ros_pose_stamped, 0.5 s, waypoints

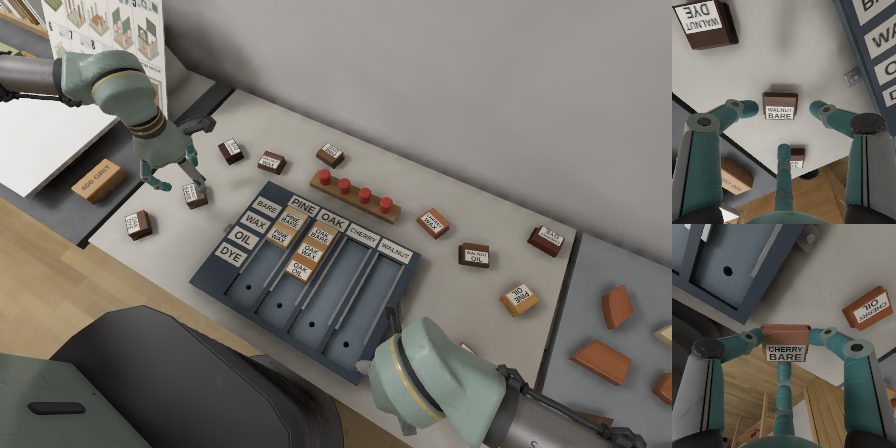R 321 -203 74, 0 -3 -100, 21 -98 3, 45, tips 0 -32 146, 29 20 147, -20 12 144. L 404 353 77, 1 0 -100, 0 -100 0, 67, tips 0 41 147, 36 -20 146, -36 -21 147. Base. Camera 253 -149 655, 37 28 -88, 58 -81 -2
right_pose: {position: {x: 0.3212, y: -0.2031, z: 0.0740}, orientation: {x: 0.994, y: 0.107, z: 0.000, w: 0.017}}
right_gripper: {position: 0.0449}
right_thumb: {thumb_x: 0.0000, thumb_y: -0.0325, thumb_z: 0.1465}
right_index: {index_x: 0.0294, index_y: 0.0202, index_z: 0.1467}
right_middle: {middle_x: -0.0199, middle_y: 0.0119, middle_z: 0.1443}
left_pose: {position: {x: 0.4044, y: 0.3528, z: 0.0770}, orientation: {x: 1.000, y: -0.002, z: 0.003, w: 0.002}}
left_gripper: {position: 0.0666}
left_thumb: {thumb_x: 0.0000, thumb_y: 0.0412, thumb_z: 0.1467}
left_index: {index_x: 0.0358, index_y: -0.0202, index_z: 0.1461}
left_middle: {middle_x: -0.0360, middle_y: -0.0206, middle_z: 0.1468}
base: {forward: 0.0000, left: 0.0000, turn_left: 0.000}

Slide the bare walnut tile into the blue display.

right_pose: {position: {x: 0.3127, y: -0.0554, z: 0.0706}, orientation: {x: 0.983, y: -0.183, z: 0.011, w: 0.035}}
right_gripper: {position: 0.0303}
right_thumb: {thumb_x: 0.0000, thumb_y: -0.0198, thumb_z: 0.1429}
right_index: {index_x: 0.0170, index_y: 0.0057, index_z: 0.1416}
right_middle: {middle_x: -0.0143, middle_y: 0.0095, middle_z: 0.1423}
left_pose: {position: {x: 0.3975, y: 0.3677, z: 0.0573}, orientation: {x: 1.000, y: -0.020, z: -0.001, w: 0.002}}
left_gripper: {position: 0.0668}
left_thumb: {thumb_x: 0.0000, thumb_y: 0.0414, thumb_z: 0.1467}
left_index: {index_x: 0.0351, index_y: -0.0209, index_z: 0.1468}
left_middle: {middle_x: -0.0358, middle_y: -0.0204, middle_z: 0.1468}
